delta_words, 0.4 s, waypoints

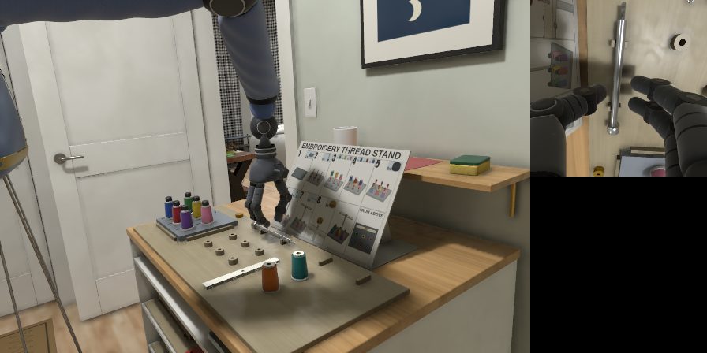R -12 345 1023, -1 100 -1, -82 -1 -57, 28, tips 0 -26 177, 15 24 178, -15 24 178. Camera 422, -2 21 98, 100 8 0

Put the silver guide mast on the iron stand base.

R right 2 down 46 near 1 cw 1 close 1t500500501i500500500m500501501
